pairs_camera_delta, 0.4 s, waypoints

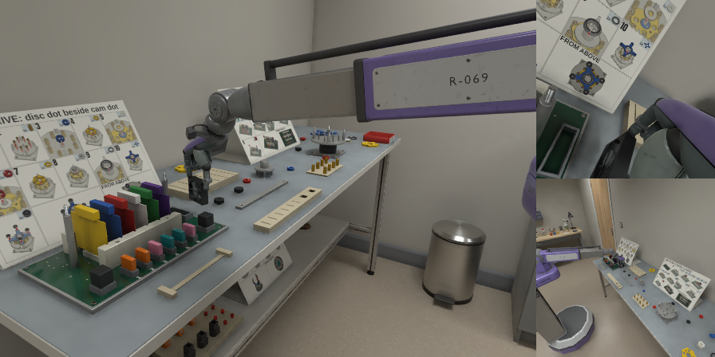R -180 7 949, -2 95 31, -68 -24 69, 31, tips 15 9 123, 15 78 123, 7 32 75, -8 28 69, -16 30 59. Base. Camera 394, 2 -95 -32

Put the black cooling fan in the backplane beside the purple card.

position x=-28 y=-4 z=-38 rotation rx=-3.0 ry=-9.0 rz=-7.1 grip=-15 thumb thumb_x=+1 thumb_y=+22 thumb_z=-4 index index_x=+2 index_y=-21 index_z=-2 middle middle_x=+0 middle_y=+0 middle_z=-4 ring ring_x=+0 ring_y=-1 ring_z=-3 little little_x=+0 little_y=+0 little_z=-1 | base forward=+0 left=+0 turn_left=+0.0
